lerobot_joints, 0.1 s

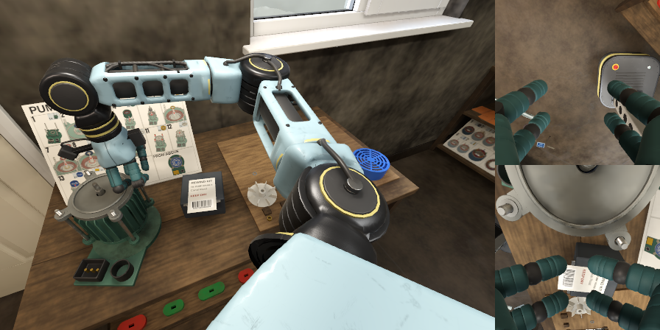R joints 100 54 -90 104 97 -102 95, 454 -245 196, -7 -8 -99, 71 -71 1, 16, tips 18 -16 109, 19 16 109, -19 15 109, -19 -16 109. L joints 126 102 -99 128 -78 115 -60, 303 400 241, 0 -1 -100, 0 -100 1, 56, tips 19 36 131, 19 -36 131, -19 -37 131, -19 36 131. Torso joints 619. Base. Head -62 45. Camera 91 -71 562, 33 -63 -70, -89 -47 0
{"right_j1.pos": 99.9, "right_j2.pos": 53.9, "right_j3.pos": -90.1, "right_j4.pos": 103.5, "right_j5.pos": 97.5, "right_j6.pos": -102.3, "right_j7.pos": 95.0, "right_grip.pos": 14, "right_thumb_x.pos": 18.5, "right_thumb_y.pos": -15.9, "right_thumb_z.pos": 109.2, "right_index_x.pos": 18.6, "right_index_y.pos": 16.0, "right_index_z.pos": 109.3, "right_middle_x.pos": -18.6, "right_middle_y.pos": 15.3, "right_middle_z.pos": 109.2, "right_ring_x.pos": -18.6, "right_ring_y.pos": -15.9, "right_ring_z.pos": 109.1, "left_j1.pos": 126.3, "left_j2.pos": 101.9, "left_j3.pos": -98.7, "left_j4.pos": 128.0, "left_j5.pos": -78.2, "left_j6.pos": 115.1, "left_j7.pos": -60.4, "left_grip.pos": 50, "left_thumb_x.pos": 18.8, "left_thumb_y.pos": 36.0, "left_thumb_z.pos": 131.0, "left_index_x.pos": 18.6, "left_index_y.pos": -36.4, "left_index_z.pos": 130.9, "left_middle_x.pos": -18.6, "left_middle_y.pos": -36.5, "left_middle_z.pos": 130.9, "left_ring_x.pos": -18.6, "left_ring_y.pos": 36.3, "left_ring_z.pos": 131.0, "t1.pos": 618.5, "forward.pos": 0.0, "left.pos": 0.0, "turn_left.pos": 0.0, "pan.pos": -62.3, "tilt.pos": 44.8}

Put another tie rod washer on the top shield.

{"right_j1.pos": 97.8, "right_j2.pos": 69.7, "right_j3.pos": -91.0, "right_j4.pos": 114.9, "right_j5.pos": 95.2, "right_j6.pos": -100.0, "right_j7.pos": 89.8, "right_grip.pos": 14, "right_thumb_x.pos": 18.5, "right_thumb_y.pos": -15.9, "right_thumb_z.pos": 109.2, "right_index_x.pos": 18.6, "right_index_y.pos": 15.5, "right_index_z.pos": 109.2, "right_middle_x.pos": -18.6, "right_middle_y.pos": 15.9, "right_middle_z.pos": 109.4, "right_ring_x.pos": -18.6, "right_ring_y.pos": -15.7, "right_ring_z.pos": 109.2, "left_j1.pos": 126.3, "left_j2.pos": 101.8, "left_j3.pos": -98.7, "left_j4.pos": 128.1, "left_j5.pos": -78.3, "left_j6.pos": 115.1, "left_j7.pos": -60.4, "left_grip.pos": 50, "left_thumb_x.pos": 18.8, "left_thumb_y.pos": 36.2, "left_thumb_z.pos": 131.0, "left_index_x.pos": 18.6, "left_index_y.pos": -36.6, "left_index_z.pos": 130.9, "left_middle_x.pos": -18.6, "left_middle_y.pos": -36.7, "left_middle_z.pos": 130.9, "left_ring_x.pos": -18.6, "left_ring_y.pos": 36.1, "left_ring_z.pos": 131.0, "t1.pos": 618.5, "forward.pos": 0.0, "left.pos": -0.1, "turn_left.pos": 0.0, "pan.pos": -62.2, "tilt.pos": 44.8}
